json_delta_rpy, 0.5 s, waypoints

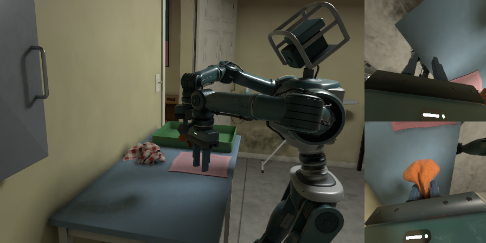R 460 109 213, 0 0 -100, -100 -4 0, 18. L 400 322 189, 1 0 -100, 64 -77 1, 36. Base. Camera 341 1231 561, 13 -96 -25, -99 -14 2

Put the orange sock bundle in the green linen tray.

{"right": {"position": {"x": 0.3, "y": 0.0, "z": -0.1}, "rotation": {"roll": 0.0, "pitch": 0.0, "yaw": 0.2}, "grip": 0.09}, "left": {"position": {"x": 0.3, "y": 0.1, "z": -0.2}}, "base": {"forward": -2.3, "left": -15.1, "turn_left": 0.3}}
